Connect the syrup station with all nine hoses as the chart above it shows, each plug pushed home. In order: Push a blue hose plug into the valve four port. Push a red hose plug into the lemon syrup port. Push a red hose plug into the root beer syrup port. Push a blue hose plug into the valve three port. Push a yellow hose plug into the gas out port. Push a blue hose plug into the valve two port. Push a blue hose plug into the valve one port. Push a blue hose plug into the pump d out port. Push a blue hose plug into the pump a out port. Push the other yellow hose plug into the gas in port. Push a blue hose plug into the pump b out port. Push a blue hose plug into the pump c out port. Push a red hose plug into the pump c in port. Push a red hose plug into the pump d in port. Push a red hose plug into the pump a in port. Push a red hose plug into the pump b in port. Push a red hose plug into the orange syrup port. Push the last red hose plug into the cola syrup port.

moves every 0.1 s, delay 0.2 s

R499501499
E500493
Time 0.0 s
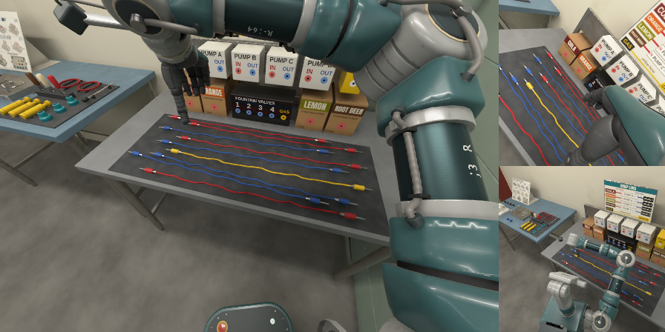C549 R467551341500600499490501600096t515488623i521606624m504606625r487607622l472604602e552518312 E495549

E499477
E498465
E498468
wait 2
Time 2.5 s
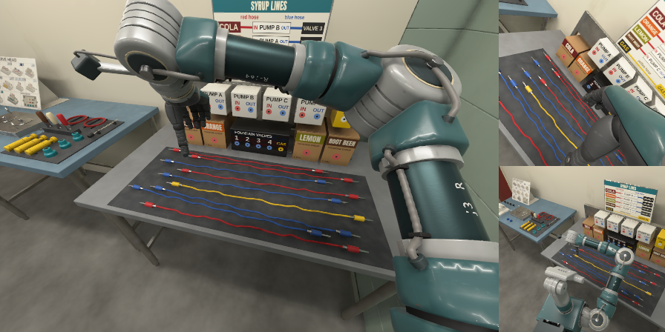C541 R466555339500600499489501599096t515488623i521606624m504606625r487607622l472604602e550521311 E494541

B516556469
B517561467
B518564466
B519566464
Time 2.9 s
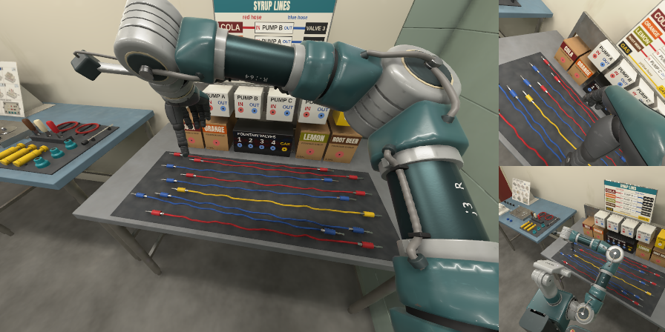C541 R466555339500600499489501599096t515488623i521606624m504606625r487607622l472604602e548521311 E494541

B520567463
B520567464
B519564465
B517560467
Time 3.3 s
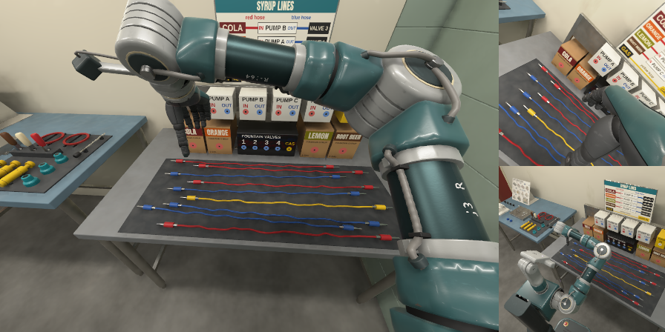C541 R466555339500600499489501599096t515488623i521606624m504606625r487607622l472604602e549521311 E494541

B515555470
B513549474
B512541477
B509533482
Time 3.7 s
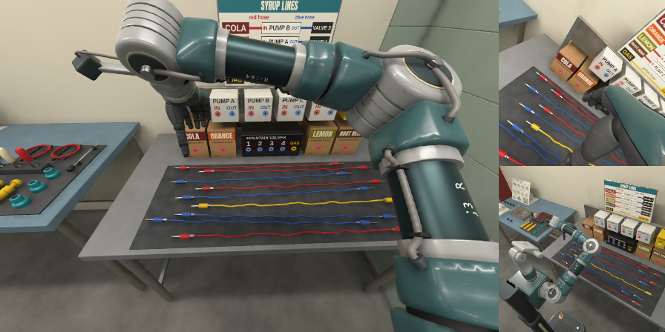C541 R466555339500600499489501599096t515488623i521606624m504606625r487607622l472604602e551521311 E494541

B507524487
B504514492
hold
hold
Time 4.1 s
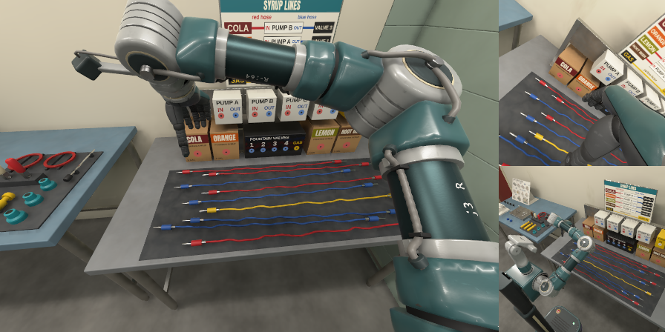C541 R466555339500600499489501599096t515488623i521606624m504606625r487607622l472604602e552521311 E494541

R501500499
hold
hold
hold
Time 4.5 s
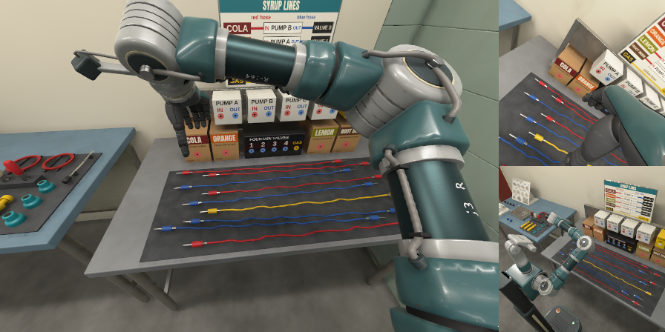C541 R466554339500600499489501599096t515488623i521606624m504606625r487607622l472604602e551521311 E494541

hold
hold
Ri499500500m500490500r500497501
Ri497500500m500466493r500476499l501488505
Ri495500500m501445471r501442481l505457504
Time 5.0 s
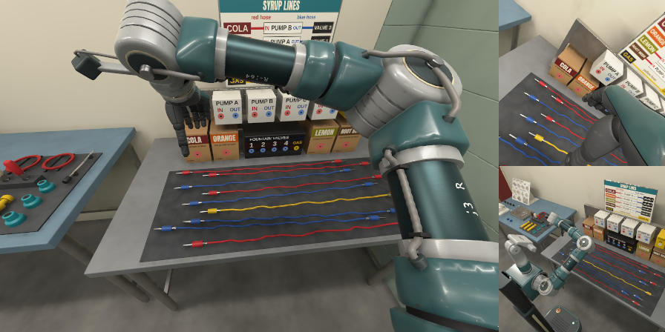C541 R466554339500600499489501599096t515488623i521606624m504604625r487606622l472604602e551521311 E494541

Ri495500500m502450457r502440455l507437481
Rm502472461r502461450l505449456
Rm501492479l503477457
Rm501497492r501499488
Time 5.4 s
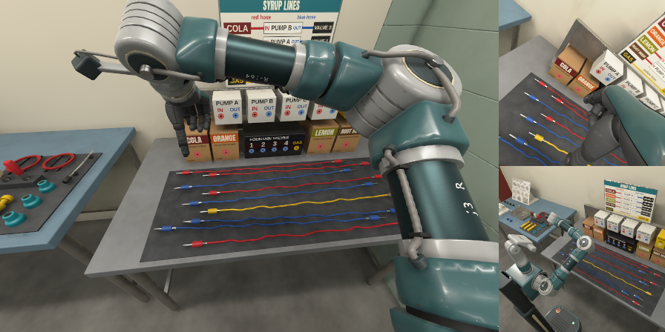C541 R466554339500600499489501599072t515488623i516605624m506545585r489541582l478541586e551521311 E494541

Rm500500495l500501492
Rm500500496r501500498l500501497
Rr500500498l500501497
R498501498499500501500r500500496
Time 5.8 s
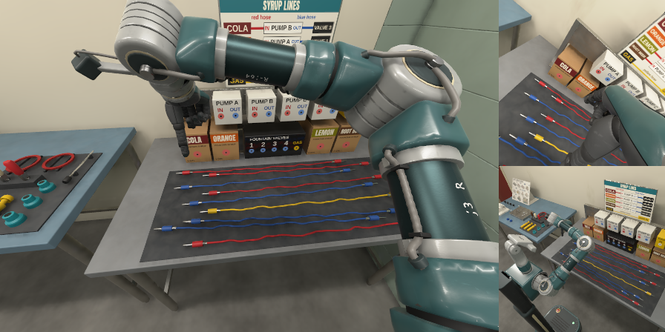C541 R466554339500600499489501599072t515488623i515605624m506544575r490540569l478539561e551521311 E494541

R495503496498499503500
R492505494496499506500e503503501
R490506491494499509500e505502500
R487506489492499512500e507503500
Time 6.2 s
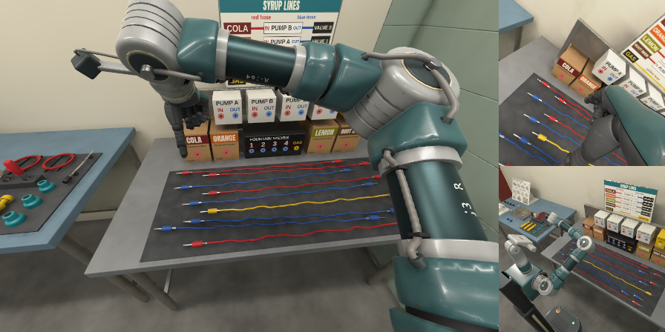C541 R464555338495600496488504599072t515488623i515605624m506544575r490540566l478539560e551522311 E494541

R484507486490499514500e508505501
R482507483487499516500e508507502
R480504481485500519500e510509502
R479501479482501521500e511510502
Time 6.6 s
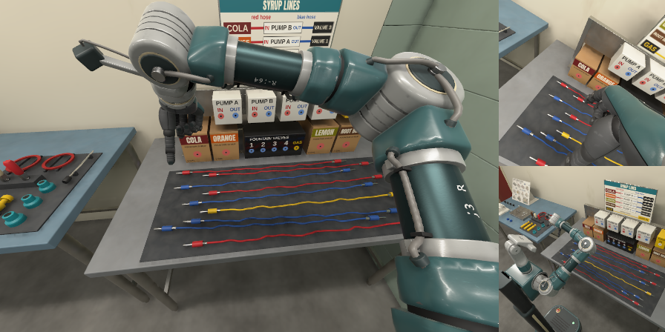C541 R456558331473594478485518597072t515488623i515605624m506544575r490540566l478539560e555524311 E494541

R478497476480502523500e512511502
R478491475477503525500e514512501
R478485475474505527500e515513501
R480478477471506528500e515515501
